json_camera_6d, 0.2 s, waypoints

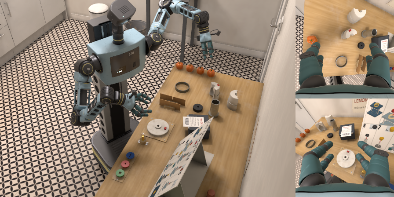R -3 41 1566, 88 26 40, 3 81 -59, 57, tips 19 -35 131, 19 38 131, -19 38 131, -19 -38 131. L 367 -267 1848, 25 91 33, -24 39 -89, 112, tips 19 66 131, 19 -66 131, -19 -66 131, -19 66 131. Base. Camera 1291, -1 -74 -67
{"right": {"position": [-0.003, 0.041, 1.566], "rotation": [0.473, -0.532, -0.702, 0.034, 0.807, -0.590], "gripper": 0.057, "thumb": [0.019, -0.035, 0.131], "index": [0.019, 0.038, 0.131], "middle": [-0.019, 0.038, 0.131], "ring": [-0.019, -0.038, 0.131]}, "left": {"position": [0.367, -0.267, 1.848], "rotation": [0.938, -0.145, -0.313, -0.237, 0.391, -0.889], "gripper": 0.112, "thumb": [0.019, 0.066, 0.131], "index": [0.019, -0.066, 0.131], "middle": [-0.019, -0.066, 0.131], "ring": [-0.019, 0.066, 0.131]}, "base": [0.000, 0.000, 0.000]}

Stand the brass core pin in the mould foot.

{"right": {"position": [-0.012, 0.069, 1.564], "rotation": [0.592, -0.396, -0.702, -0.132, 0.811, -0.570], "gripper": 0.036, "thumb": [0.019, -0.023, 0.131], "index": [0.019, 0.026, 0.131], "middle": [-0.019, 0.026, 0.131], "ring": [-0.019, -0.026, 0.131]}, "left": {"position": [0.367, -0.267, 1.848], "rotation": [0.938, -0.146, -0.314, -0.237, 0.391, -0.889], "gripper": 0.112, "thumb": [0.019, 0.066, 0.131], "index": [0.019, -0.066, 0.131], "middle": [-0.019, -0.066, 0.131], "ring": [-0.019, 0.066, 0.131]}, "base": [0.000, 0.000, 0.000]}
